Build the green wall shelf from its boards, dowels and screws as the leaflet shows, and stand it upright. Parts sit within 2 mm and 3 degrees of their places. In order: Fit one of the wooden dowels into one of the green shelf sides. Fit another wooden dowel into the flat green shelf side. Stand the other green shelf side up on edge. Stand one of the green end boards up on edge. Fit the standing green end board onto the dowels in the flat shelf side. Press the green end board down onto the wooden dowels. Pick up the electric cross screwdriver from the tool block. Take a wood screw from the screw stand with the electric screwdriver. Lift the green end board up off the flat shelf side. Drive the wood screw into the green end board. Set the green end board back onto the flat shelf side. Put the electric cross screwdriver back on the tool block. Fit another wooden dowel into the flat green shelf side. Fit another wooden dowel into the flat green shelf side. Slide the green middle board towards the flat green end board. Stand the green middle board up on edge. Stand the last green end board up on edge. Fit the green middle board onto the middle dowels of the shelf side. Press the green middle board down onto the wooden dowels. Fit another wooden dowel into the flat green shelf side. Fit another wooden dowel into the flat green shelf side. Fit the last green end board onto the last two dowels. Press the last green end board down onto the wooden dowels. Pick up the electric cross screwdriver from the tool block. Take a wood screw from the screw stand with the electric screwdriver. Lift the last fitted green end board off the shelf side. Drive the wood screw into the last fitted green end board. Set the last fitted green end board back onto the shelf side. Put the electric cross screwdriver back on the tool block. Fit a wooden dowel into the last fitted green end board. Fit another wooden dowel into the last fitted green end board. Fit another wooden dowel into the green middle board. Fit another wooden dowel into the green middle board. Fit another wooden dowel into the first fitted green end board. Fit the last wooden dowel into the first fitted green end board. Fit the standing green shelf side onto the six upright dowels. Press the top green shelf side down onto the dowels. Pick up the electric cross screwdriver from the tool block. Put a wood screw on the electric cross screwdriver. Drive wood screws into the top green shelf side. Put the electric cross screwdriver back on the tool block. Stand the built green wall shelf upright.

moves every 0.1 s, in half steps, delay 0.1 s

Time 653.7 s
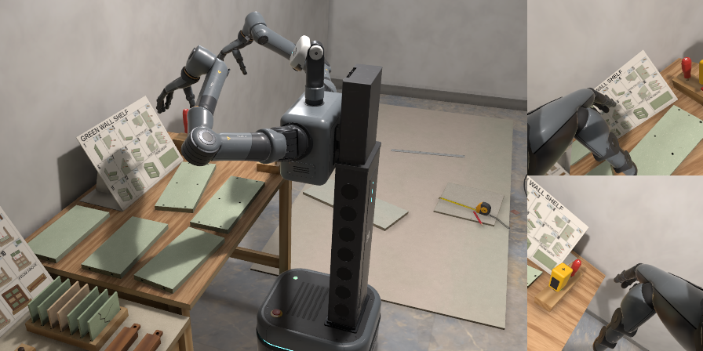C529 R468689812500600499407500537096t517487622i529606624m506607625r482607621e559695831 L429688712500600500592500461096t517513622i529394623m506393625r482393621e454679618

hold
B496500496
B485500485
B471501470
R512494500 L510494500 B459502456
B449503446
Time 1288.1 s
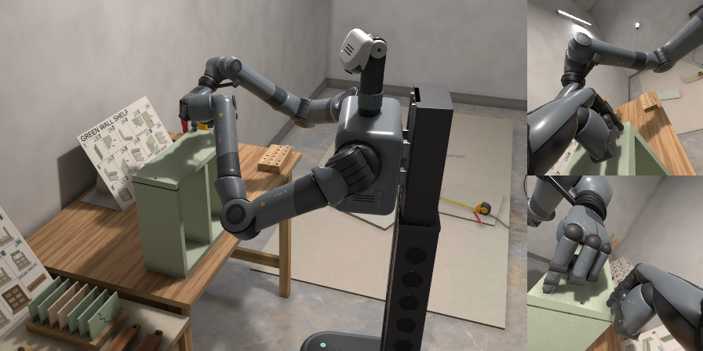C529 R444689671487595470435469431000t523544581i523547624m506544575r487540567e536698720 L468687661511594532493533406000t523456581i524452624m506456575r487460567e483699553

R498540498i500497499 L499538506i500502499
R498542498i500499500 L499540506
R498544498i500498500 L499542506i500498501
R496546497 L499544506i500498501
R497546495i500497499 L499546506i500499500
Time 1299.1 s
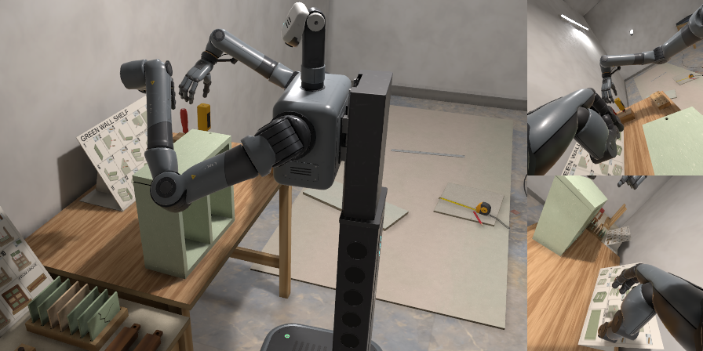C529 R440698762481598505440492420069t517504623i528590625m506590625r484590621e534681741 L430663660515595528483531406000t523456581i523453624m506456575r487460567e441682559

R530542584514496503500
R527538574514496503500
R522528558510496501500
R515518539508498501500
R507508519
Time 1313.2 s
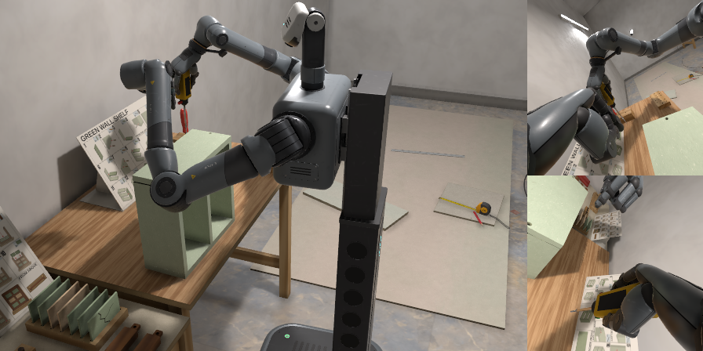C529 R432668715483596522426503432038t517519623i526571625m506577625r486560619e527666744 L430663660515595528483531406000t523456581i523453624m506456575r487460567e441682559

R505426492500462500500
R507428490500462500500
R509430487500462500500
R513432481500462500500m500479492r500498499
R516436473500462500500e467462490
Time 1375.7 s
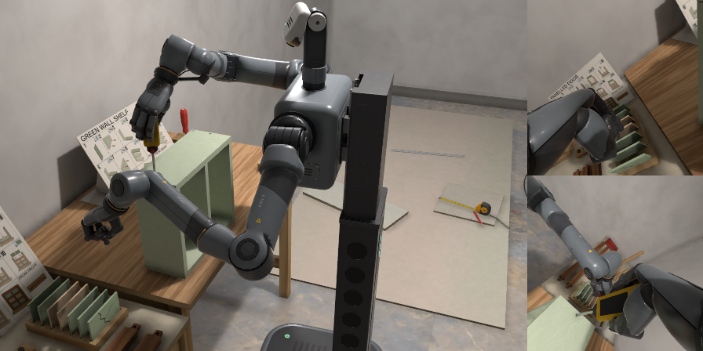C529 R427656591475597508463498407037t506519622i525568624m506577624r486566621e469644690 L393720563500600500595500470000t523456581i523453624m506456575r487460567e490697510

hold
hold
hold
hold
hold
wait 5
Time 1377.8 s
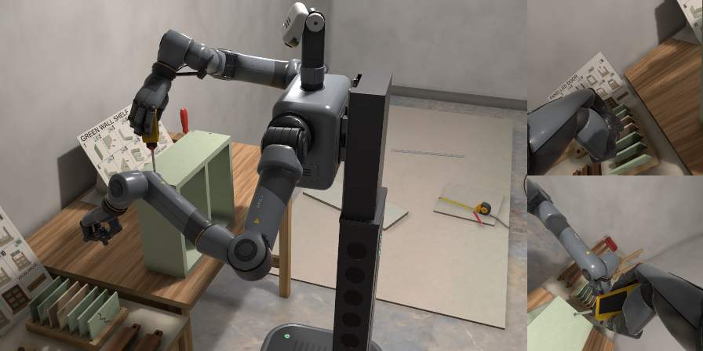C529 R426651592477597509461500408037t509519622i525568625m506577625r486566621e469641689 L392720563500600500595500470000t523456581i523453624m506456575r487460567e490697510

Rt513556472r500496499
Rr501494498
hold
R502498500r500502500
Rr500505501
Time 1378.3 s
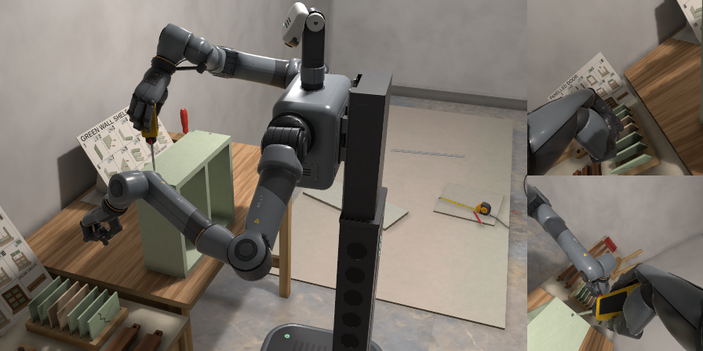C529 R426650592477597509461500408037t508519622i525568625m506577625r486562620e469640688 L392721563500600500595500470000t523456581i523453624m506456575r487460567e490697510

R501496512r500503501
R502494534500502500500r501494499
R504492562500504500500e512502551
R506490587498506500500
R507488603498508500500r500507502
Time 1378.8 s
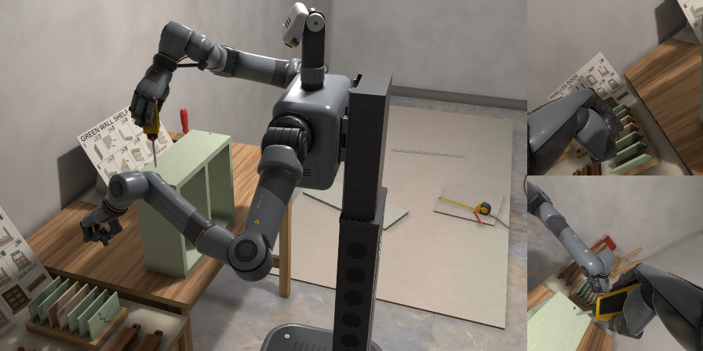C529 R427649601477597510459499409037t508519622i525568625m506577625r486561620e472641698 L392721563500600500595500470000t523456581i523453624m506456575r487460567e490697510

R508488609500508500500
R508488611502506500500
R506488611502506498500t513555473i497467485r501493498
R506488613502508498500r501488496
R506486613500508500500
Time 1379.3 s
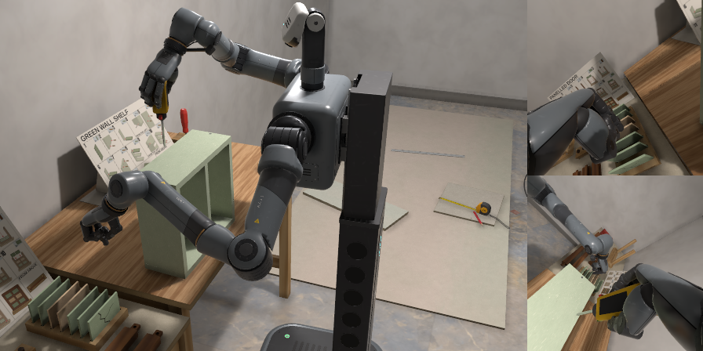C529 R429646630477597510453499412037t507519622i525568625m506577625r486565621e483647719 L392721563500600500595500470000t523456581i523453624m506456575r487460567e490697510

R508488613500508500500r500504501
R508488613500508500500t514556472r499511503
R506492611502508498500
R506498609502506498500t513555473r501493498
R506504609500506500500
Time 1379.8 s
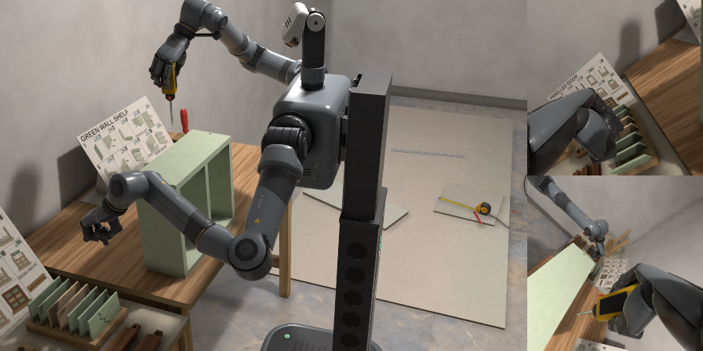C529 R431644660478597512447499415037t507519622i525568625m506577625r485570622e498651733 L392721563500600500595500470000t523456581i523453624m506456575r487460567e490697510

R506510609500508500500e569514543
R506518609502508500500t514555473m500480493r500501501
R507524607502508498500r500507502
R507530605500508498500
R505536603500508500500r500499500
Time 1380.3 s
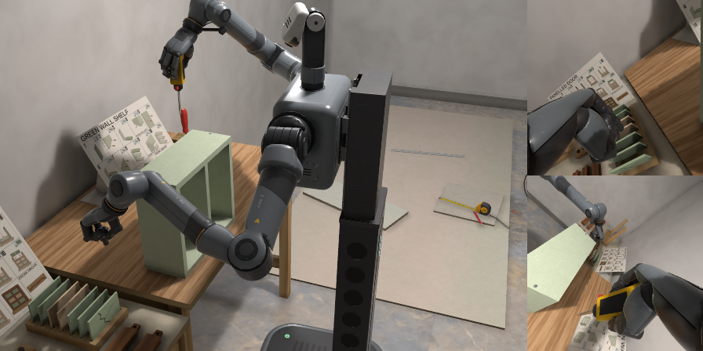C529 R433649690479597513442498419037t506519622i525568625m506577625r486566621e517656743 L392721563500600500595500470000t523456581i523453624m506456575r487460567e490697510

R505542601502508500500r501491498
R505546599502506500500
R505550595500506500500r500499500
R506554593500508500500r500508502
R506560591502508498500
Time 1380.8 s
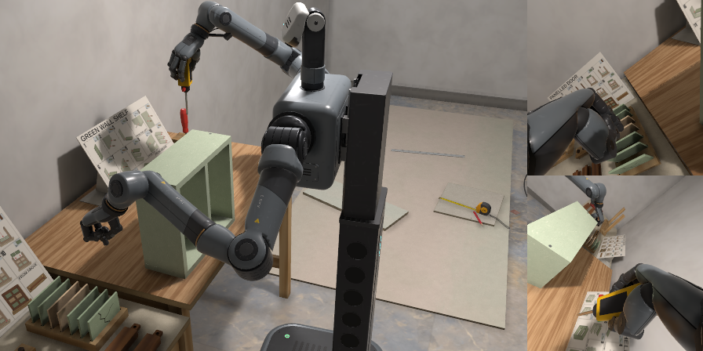C529 R435662717479597514436497423037t506519622i525568624m506577625r486563620e533663745 L392721563500600500595500470000t523456581i523453624m506456575r487460567e490697510

R506562589502508498500r500501500
R504562588502508500500r501489497
R504564588500508500500
R504564588500508500500r501493498
R506564589502508500500r499509502
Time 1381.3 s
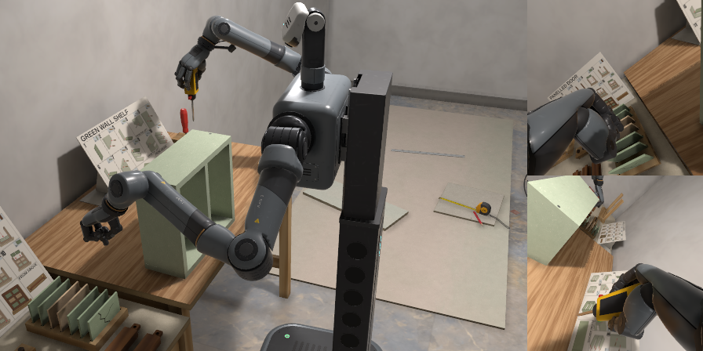C529 R437680741481597515431498428037t506519622i525568624m506577625r486560619e542669745 L392721563500600500595500470000t523456581i523453624m506456575r487460567e490697510

R506562587502506500500
R506562587500506500500r500506502e506514496
R504564586500508500500r501491498e498510498
R504564588502508500500
R504562586502508500500
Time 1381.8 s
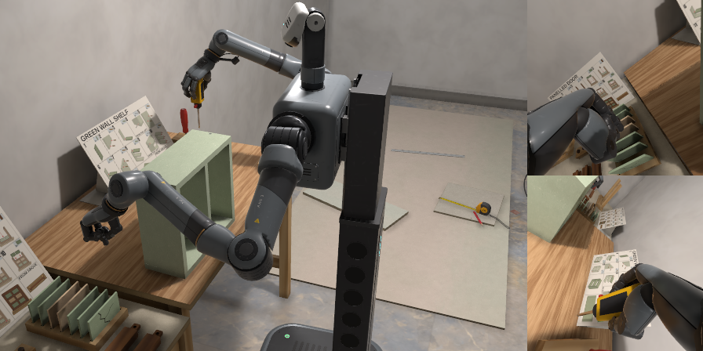C529 R439698766482597517426498433037t506519622i525568624m506577625r486565621e542673744 L392721563500600500595500470000t523456581i523453624m506456575r487460567e490697510

R504556581502508500500r500505502
R505546569502506500500m500479493r499509502
R502536552500504500500
R502520532m500480493r501495499
R501506512502502502500r501489497
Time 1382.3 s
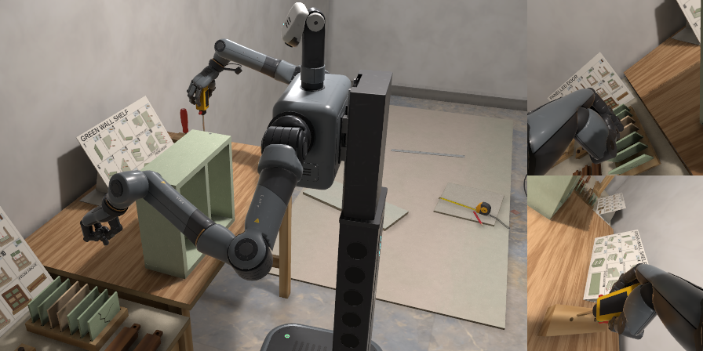C529 R440712784483597517423498437037t506519622i525568624m506577625r485570622e536676743 L392721563500600500595500470000t523456581i523453624m506456575r487460567e490697510

hold
Rr500501500
Rm500479493r500508502
hold
Rr501494499
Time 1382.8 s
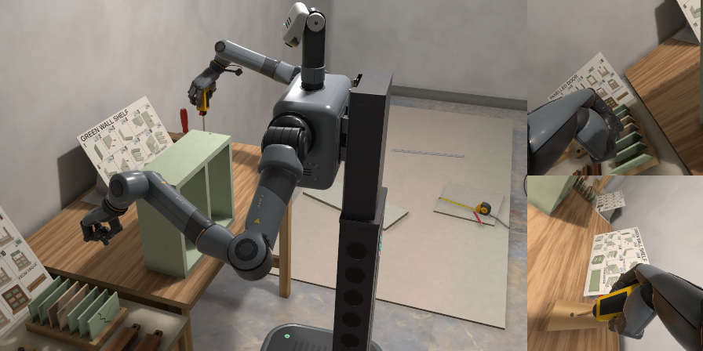C529 R440713785482597518422497437037t506519622i525568624m506577625r486568621e536676743 L392721563500600500595500470000t523456581i523453624m506456575r487460567e490697510

R498496498
Rm500480493r501490497
Rr500505501
Rm500479493r499509502
Rr500507502
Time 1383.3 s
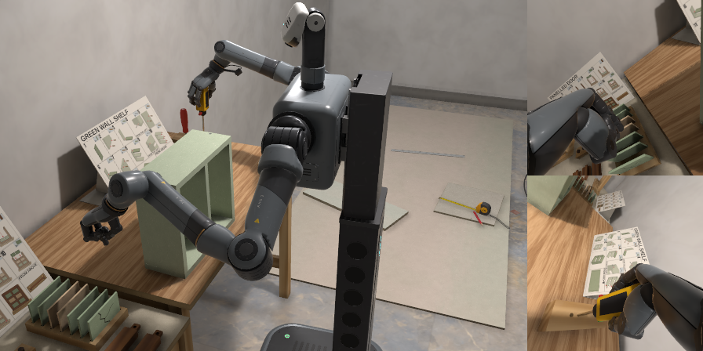C529 R440712785482597518422497437037t506519622i525568624m506577625r486565621e536676743 L392721563500600500595500470000t523456581i523453624m506456575r487460567e490697510

R502500500m500480493r501492498
R502510498498502500500
R502520496498504500500
R500522496498504500500m500479493r500505502
R500516496r499509503
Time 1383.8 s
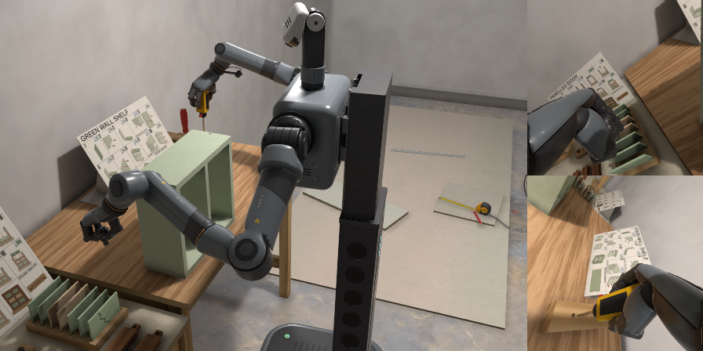C529 R440716785483597518421497439037t506519622i525568624m506577625r486561620e537678742 L392721563500600500595500470000t523456581i523453624m506456575r487460567e490697510

R500512498500502500500
R500512498r500497499
R502512498m500480493r501489497
R502510498
R500504500r500498500
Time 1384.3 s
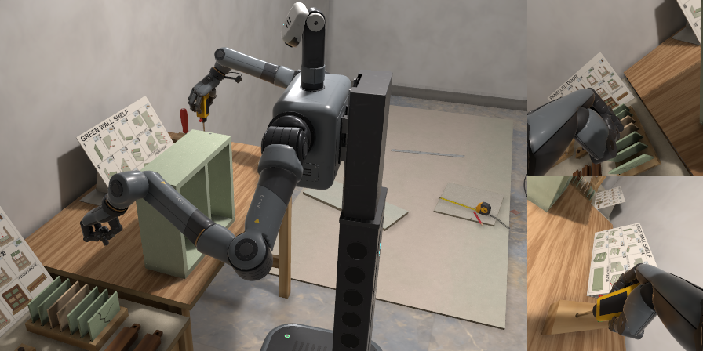C529 R440720784483597517420497440037t506519622i525568624m506577625r486564621e537679742 L392721563500600500595500470000t523456581i523453624m506456575r487460567e490697510

Rm500479493r500508502
hold
Rr500503501
R502498498m500480493r501489497
R502512498
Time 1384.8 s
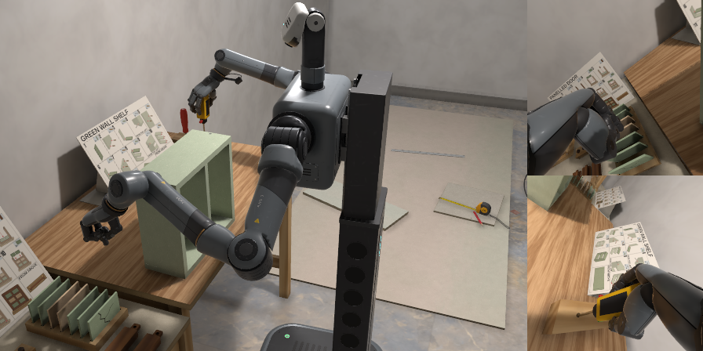C529 R440721784483597517420497440037t506519622i525568624m506577625r485570622e537680742 L392721563500600500595500470000t523456581i523453624m506456575r487460567e490697510

R500526500r501495499
R500536500m500479493r499508502
R500538500
R500534498
R500528498r501490497
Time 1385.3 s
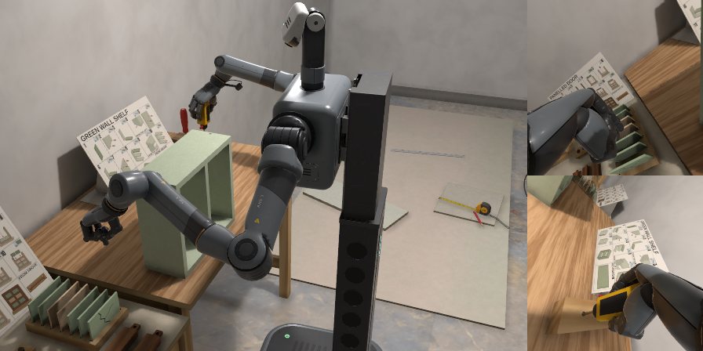C529 R440729784483597517420497440037t506519622i525568624m506577625r485570622e536683740 L392721563500600500595500470000t523456581i523453624m506456575r487460567e490697510

R502522500
R502516500
Rr500506502
R500500498r499510503
hold
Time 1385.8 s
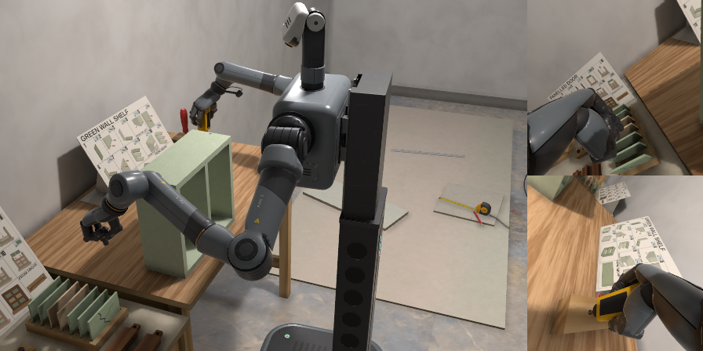C529 R440734784483597517420497440037t506519622i525568624m506577625r486565621e535685740 L392721563500600500595500470000t523456581i523453624m506456575r487460567e490697510

Rr501494498
Rm500480493r501487496
R502498500
R502502500t511544484i498475490m500484495r500498500
Rt503516498i499491498m500494499r500504502
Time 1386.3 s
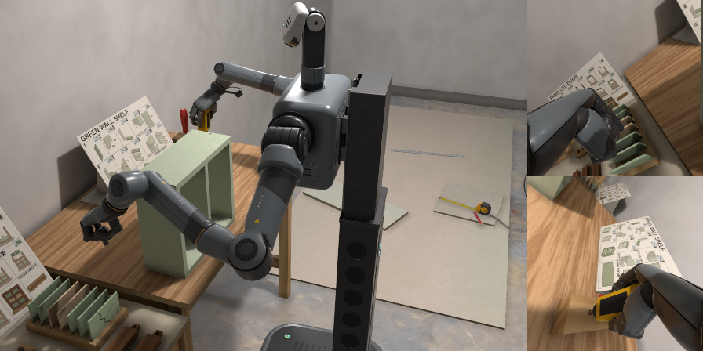C529 R440735784483597517420497440037t506519622i525568624m506577625r486560619e535685740 L392721563500600500595500470000t523456581i523453624m506456575r487460567e490697510

Rt499500500i500501500m500501500r499507502
Rt499499500i500501500r500506501
Rt500499499i500502500m500502500r500505500
Rt500499499i500502500m500502500r500504500
Rt502495500i501507500m500506500r499508500
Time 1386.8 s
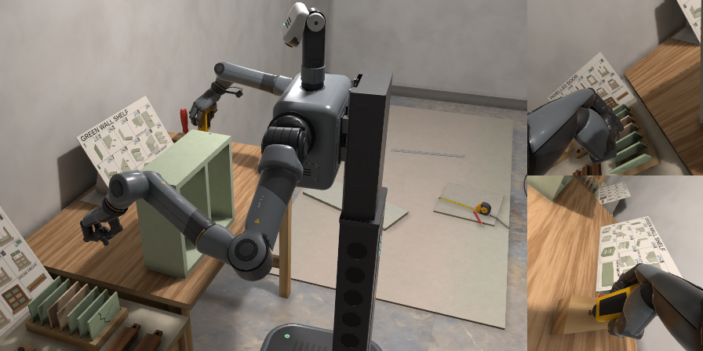C529 R440734784483597518420497440043t505515622i526570625m506579625r485569621e536685740 L392721563500600500595500470000t523456581i523453624m506456575r487460567e490697510

Rt507491501i501512500m500510500r499516500
Rt509488502i501516500m500514500r498518500
Rt508491502i501513500m500512500r498519499
Rt505495501i501508500m500506500r499509499
Rm500500499r500502500
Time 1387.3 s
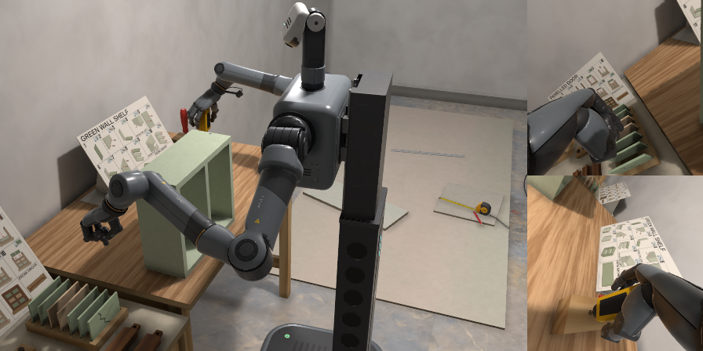C529 R440734784483597518420497440071t515503623i527588625m506594625r483591621e536685740 L392721563500600500595500470000t523456581i523453624m506456575r487460567e490697510

Rt501501500m500497500
Rt501501500m500496500
hold
hold
R500498500
R502484498
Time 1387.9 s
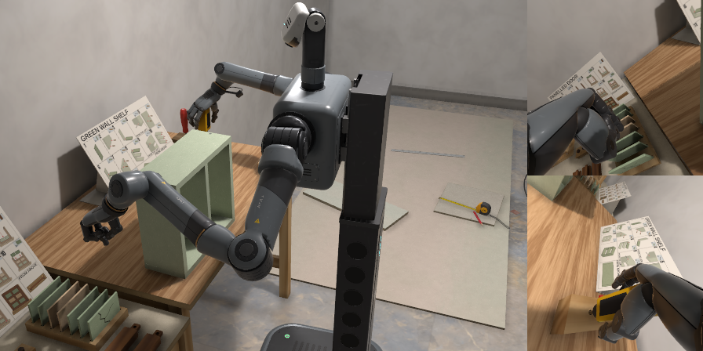C529 R440734784483597518420497440070t517503624i527589625m506591625r484590621e536685740 L392721563500600500595500470000t523456581i523453624m506456575r487460567e490697510

R506464494
R511442489e525476512
R513426485
R515422485
R513426487
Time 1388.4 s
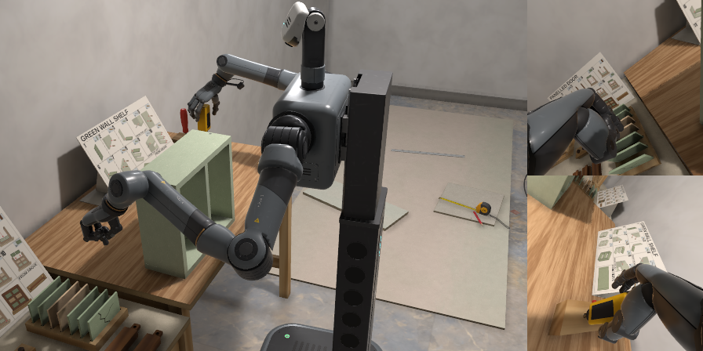C529 R443721782483597518420497440070t517503624i527589625m506591625r484590621e542679742 L392721563500600500595500470000t523456581i523453624m506456575r487460567e490696510

R511442491
R507458492
R504478496
R502492498
hold
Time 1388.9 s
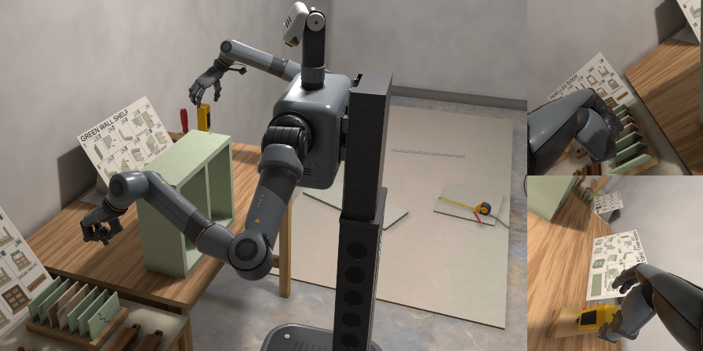C529 R445709780483597518420497440070t517503624i527589625m506591625r484590621e545676743 L392721563500600500595500470000t523456581i523453624m506456575r487460567e490696510

hold
hold
hold
R500480500
R500460500
R500452500
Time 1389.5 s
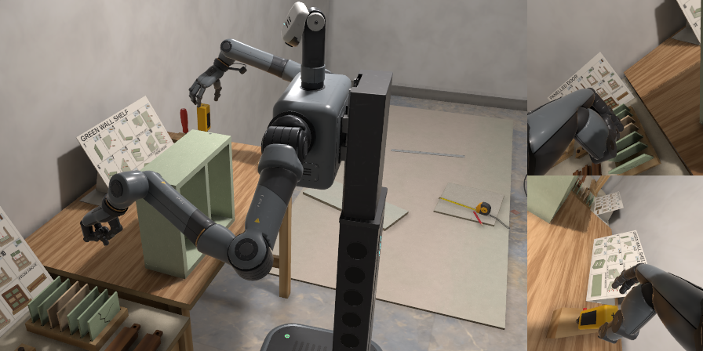C529 R445706780483597517420497440070t517503624i527589625m506591625r484590621e544674744 L392721563500600500595500470000t523456581i523453624m506456575r487460567e490696510

R500458498
R500474498
R500490500
hold
hold
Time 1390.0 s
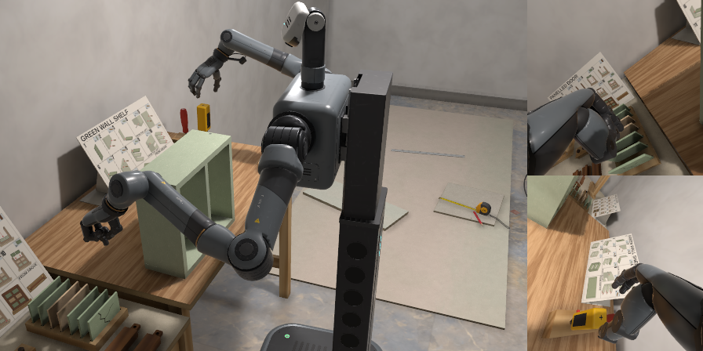C529 R445699780483597518420497440070t517503624i527589625m506591625r484590621e544672744 L392721563500600500595500470000t523456581i523453624m506456575r487460567e490696510

hold
B493500500
B481500500
B468500499
B457500499
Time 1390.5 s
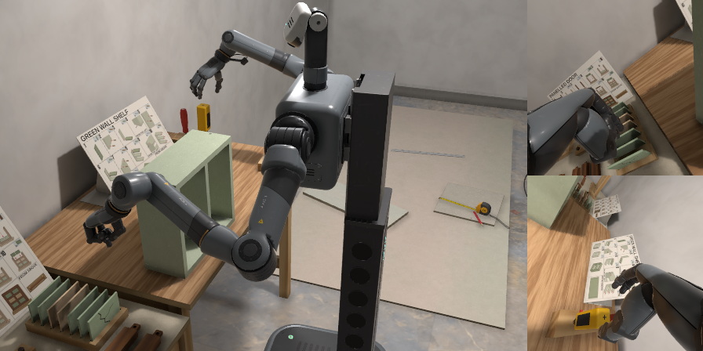C529 R450700778483597517420497439070t517503624i527589625m506591625r484590621e550672742 L398721561501600500596499470000t523456581i523453624m506456575r487460567e497696508

B448500499
B441500499
B437500499
B437500499
B439500499
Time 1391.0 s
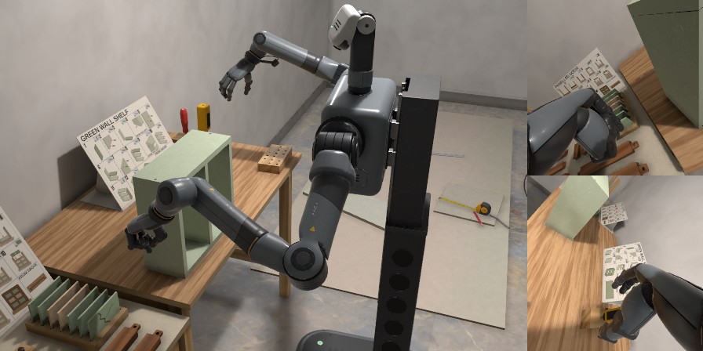C529 R482699768483597517420497440070t517503624i527589625m506591625r484590621e581672733 L429721552500600500595500470000t523456581i523453624m506456575r487460567e527696499

B444500499
B452500499
B463500500
B476500500
B489500500
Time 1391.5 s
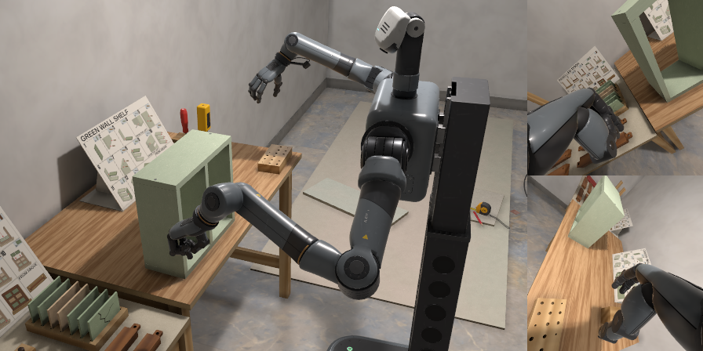C529 R505699761482597518420496440070t517503624i527589625m506591625r484590621e603672726 L452720545499600500595501470000t523456581i523453624m506456575r487460567e549696492

hold
hold
hold
hold
hold
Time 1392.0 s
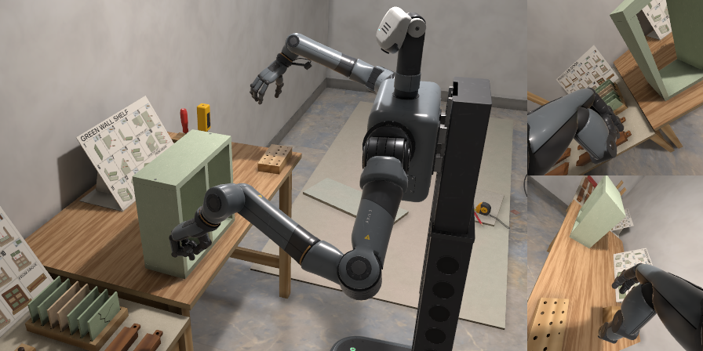C529 R505699761483597518420497440070t517503624i527589625m506591625r484590621e604672725 L451721545500600500595500470000t523456581i523453624m506456575r487460567e549696492

hold
hold
hold
R500506500 L500506500
R502516500e500518500 L502516500e500518500
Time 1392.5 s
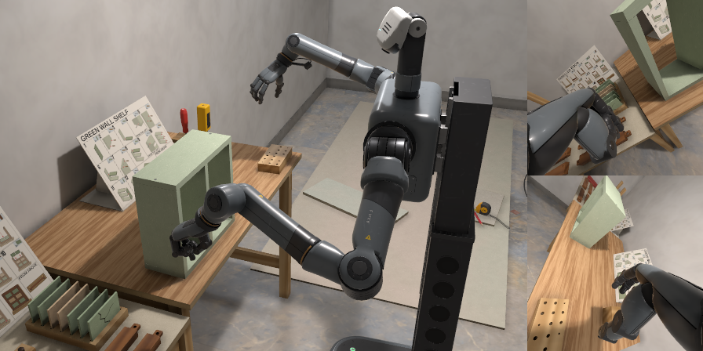C529 R505700761483597518420497440070t517503624i527589625m506591625r484590621e604672725 L451721545500600500595500470000t523456581i523453624m506456575r487460567e549697492

R502532500e500534500 L502532500e500536500
R500546500e500544500 L500544500e500544500
R498554500e500546498 L498554500e502544500
R500550500e500546500 L500550500e502544500
R500544500e500544500 L500544500e500544500
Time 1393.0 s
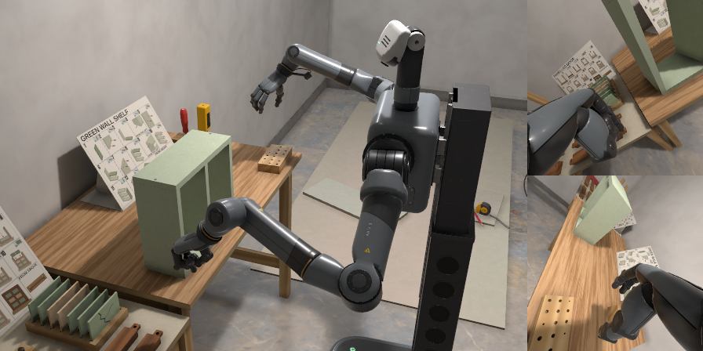C529 R505712761483597517420497440070t517503624i527589625m506591625r484590621e604683725 L452733545500600500595500470000t523456581i523453624m506456575r487460567e550708492

R500542500e500544500 L500542500e500544500
R500542498e500544500 L500542500e500544500
R500540500e500542500 L500540500e500542500
R500542500e500540500 L500540500e500542500
R500542500e500542500 L500542500e500542500
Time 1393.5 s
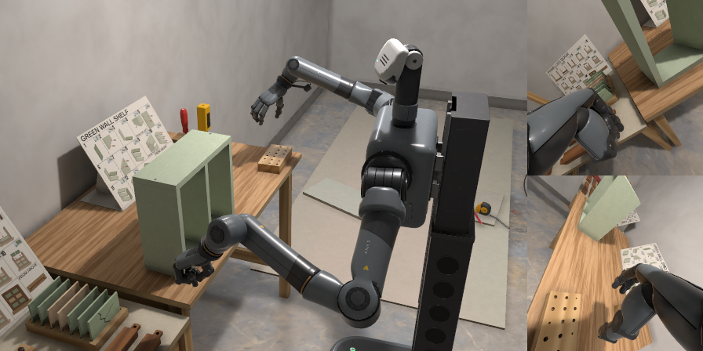C529 R505723761483597518420497440070t517503624i527589625m506591625r484590621e604695725 L452745545500600500595500470000t523456581i523453624m506456575r487460567e550719492

R500538500e500540500 L500538500e498540500
R500526500e498536502 L500528500e496536498
R500512500 Le496522498
hold
hold
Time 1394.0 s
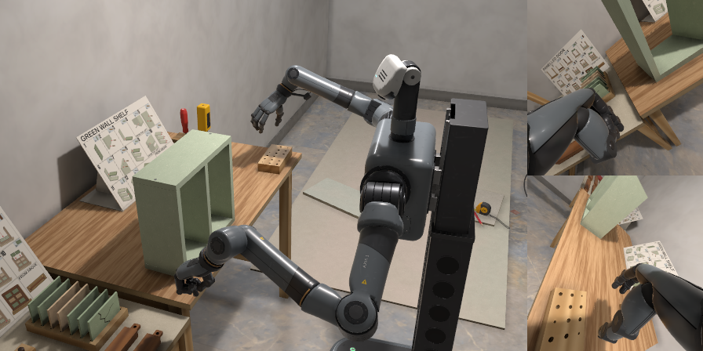C529 R505729761483597518420497440070t517503624i527589625m506591625r484590621e603702726 L451750545500600500595500470000t523456581i523453624m506456575r487460567e549727492

hold
hold
R495500478498506500500t500502500i500499500m500498500r500499500
R491496453494514498500t500505500i499494500m500493500r501493500
R485490429492522495500t500505500i499491500m500490500r501490500 L500502498
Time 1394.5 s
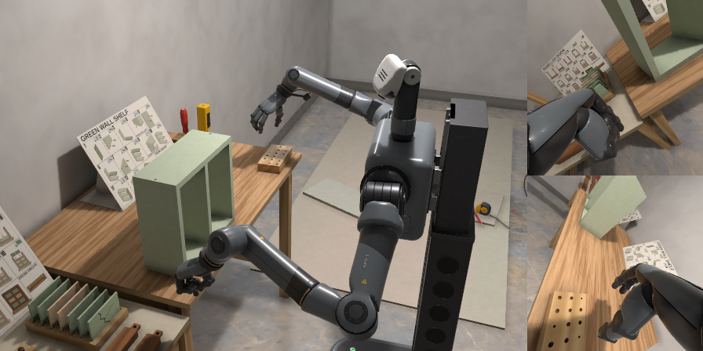C529 R504729757484597516417496444066t517505624i527588625m506588625r484589621e605702725 L452750545500600500595500470000t523456581i523453624m506456575r487460567e549726492

R480486412492528495500t500505500i500496500m500495500r500495500
R478488402490532495500t500505500i500496500m500495500r500496500
R477488398488534495500t500505500r500498500
R477488396488534495500t500501500i500500499m500499500
R477486396488532495500t501513499i499493499m500496499
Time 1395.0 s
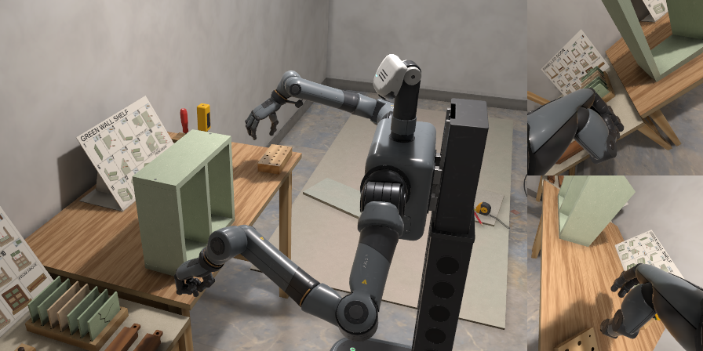C529 R498725731494599511404497471052t517512624i527581625m506580625r484581621e608701725 L452751545500600500595500470000t523456581i523453624m506456575r487460567e549726492

R477486394488534497500t500502500i500499500m500500499
R477486396488534497500t500510499i500494500m500497499
R478480402490530497500t500495500i500502500m500502500
R480468412494524500500t500496500i500502500
R485446429502512504500
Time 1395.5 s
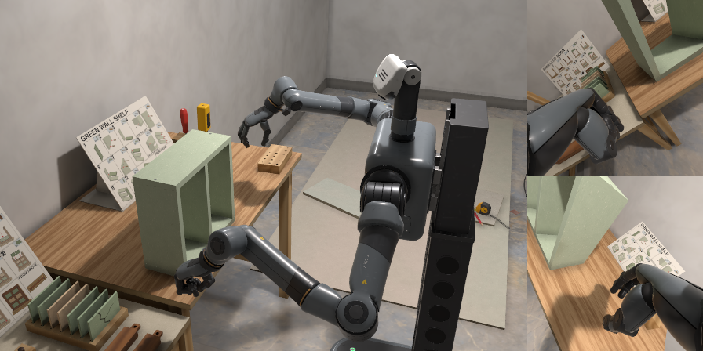C529 R491720704498600504400498499046t517516623i526578624m506580624r484581621e599701726 L451751545500600500595500470000t523456581i523453624m506456575r487460567e549727492

R490424447509500509500
R495408462515492511500
R496400468519488513500
R494398468519486513500
R492406463519484513500
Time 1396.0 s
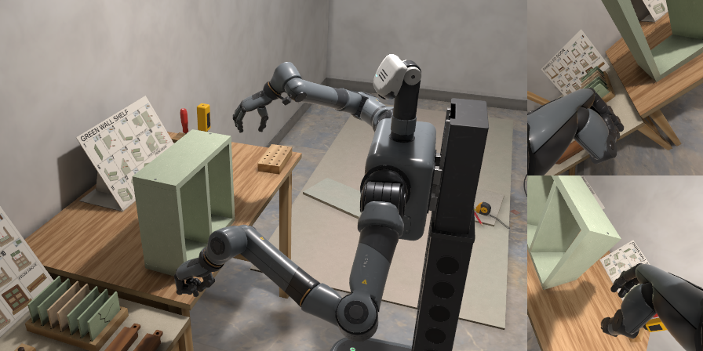C529 R488695693488598518401489491050t517514623i527580625m506580624r484581621e588693726 L452751545500600500595500470000t523456581i523453624m506456575r487460567e549727492

R491420455521484513500
R489432449521486513500
R486446439521486513500
R483462431521486513500
R481478421521484513500
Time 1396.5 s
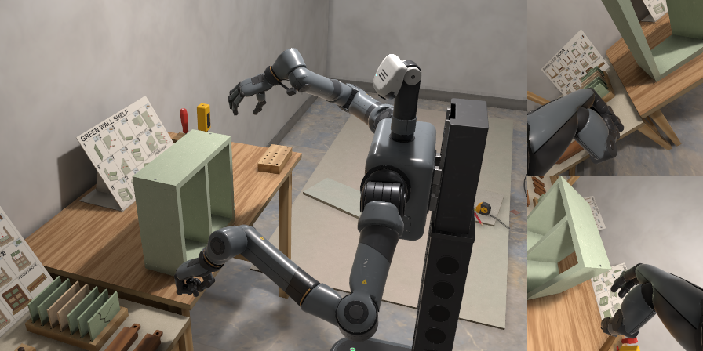C529 R484678679473590534405481475050t517514623i527580625m506580624r484581621e575686723 L452751545500600500595500470000t523456581i523453624m506456575r487460567e549727492

R478490412519484515500
R476502404519486515500
R475512398521486513500
R473518396521484513500
R471520396521484515500
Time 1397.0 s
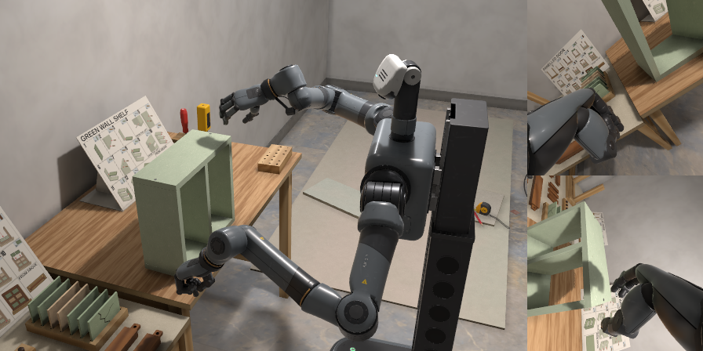C529 R476678653457577546413476458050t517514623i527580625m506580624r484581621e557685714 L451751545500600500595500470000t523456581i523453624m506456575r487460567e549727492

R473518396519486515500e439488448
R473518396519486513500e442488442 Le500498500
R473518396521484513500e442492436
R473520396521484513500e446494432
R473520398521484515500e452492433
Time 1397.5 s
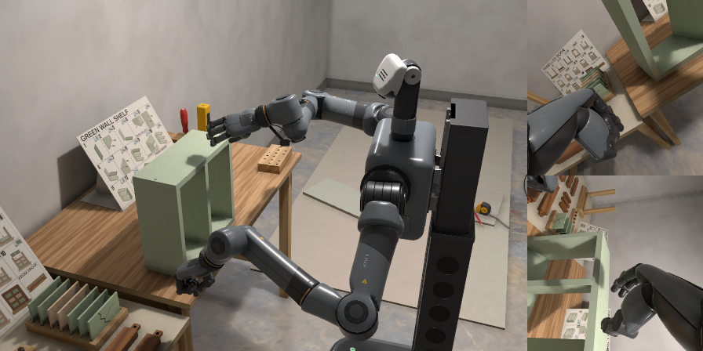C529 R468683625441561553422476442050t517514623i527580625m506580624r484580621e540682697 L451751545500600500595500470000t523456581i523453624m506456575r487460567e549726492

R475522400521484515500e458492433
R476528406519484513500e466496436
R478534412519484513500e470498442
R479546422521484513500
R480556433521484513500
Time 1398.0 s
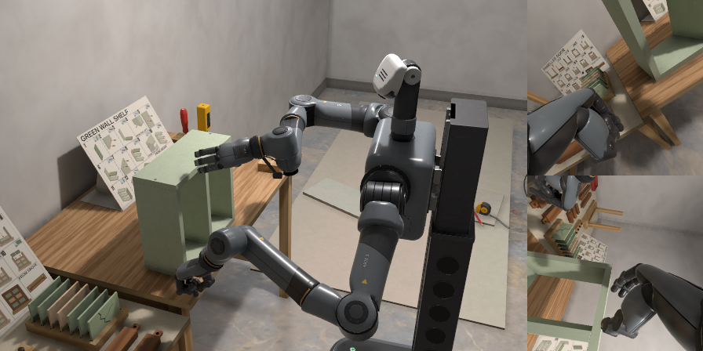C529 R460691600427542554434480427050t517514623i527580625m506580624r484580621e531681680 L452751545500600500595500470000t523456581i523453624m506456575r487460567e549726492

R482566441519484513500
R485576449519484513500
R489588459521486513500e494524470
R490596467521486513500e496526472
R492602473521484513500e498532474
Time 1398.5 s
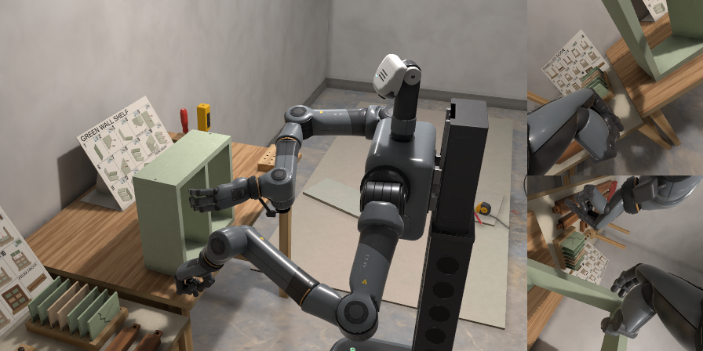C529 R456712587416521550447489416050t517514623i527580625m506580624r484580621e528687670 L451751545500600500595500470000t523456581i523453624m506456575r487460567e549726492

R493606478519484513500e500538474
R493604482519486513500e502538474
R495592482517486511500e502534472
R497574484513488509500e503528478
R497554490510492505500e503522482
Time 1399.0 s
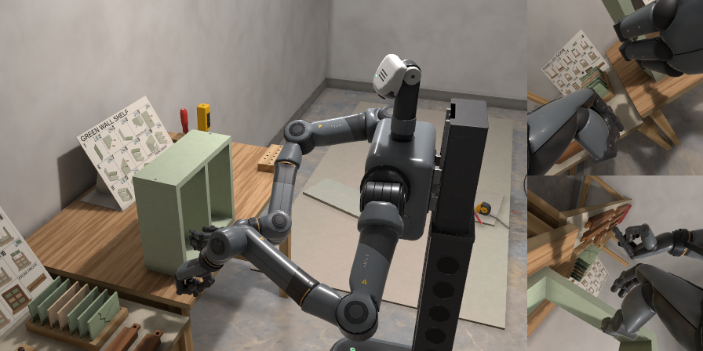C529 R454737581409503541459498409050t517514623i527580625m506580624r484580621e528697662 L451751545500600500595500470000t523456581i523453624m506456575r487460567e549726492

R498528496506496502500
hold
R500500500
hold
R498500502
R482500505
